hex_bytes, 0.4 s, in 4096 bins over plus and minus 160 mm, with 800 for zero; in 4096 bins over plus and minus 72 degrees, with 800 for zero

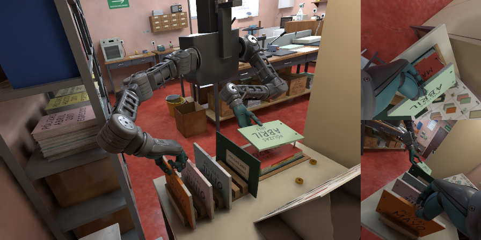R -71 402 469, 10 99 5, 90 -11 43, 15, tips 15 32 125, 24 62 126, 6 61 125, -10 40 66. L 287 450 741, 39 4 -92, -4 -100 -5, 3, tips 16 -33 124, 21 -53 125, 3 -51 125, -12 -49 120. Base. Camera 569, -6 45 89, 99 12 0

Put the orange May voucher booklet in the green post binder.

800800800800800800D988008008008008008008008008008008008007F27698077C3830810FFF7EE806801800800800800800800800800800800800800
